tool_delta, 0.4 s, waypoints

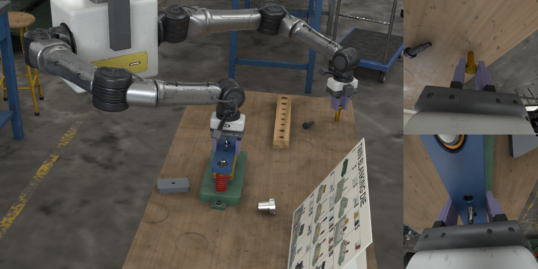R 97 892 1528, 0 100 0, -99 0 15, 56. L 515 940 1927, 0 100 0, 93 0 36, 23. Base. Camera 1003, 1 49 87, 100 -3 0

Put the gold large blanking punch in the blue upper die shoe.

R500500506500500500515 L500500500500500500477 B500500500
